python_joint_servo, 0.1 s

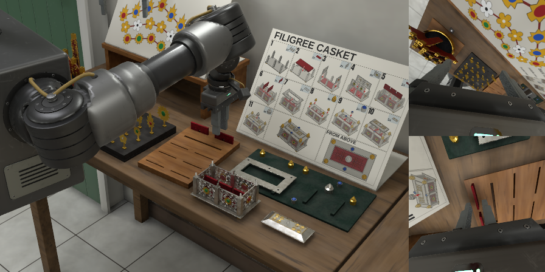R joints 101 -2 -117 68 -68 20 57, 591 -38 52, 0 0 -100, -96 -26 0, 24. L joints 143 26 -143 96 -62 43 -173, 535 318 287, 0 0 -100, 64 -77 0, 110. Torso joints 620. Base. Camera -223 -975 788, 54 66 -52, 78 -63 1
right.servo_j([1.764, -0.043, -2.043, 1.192, -1.189, 0.350, 0.992])
right.gripper.move(0.024)
left.servo_j([2.499, 0.462, -2.499, 1.667, -1.088, 0.758, -3.014])
left.gripper.move(0.110)
torso.move(0.620)
base.move(0.000, 0.000, 0.000)

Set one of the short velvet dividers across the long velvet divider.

right.servo_j([1.748, -0.046, -2.049, 1.185, -1.180, 0.339, 0.990])
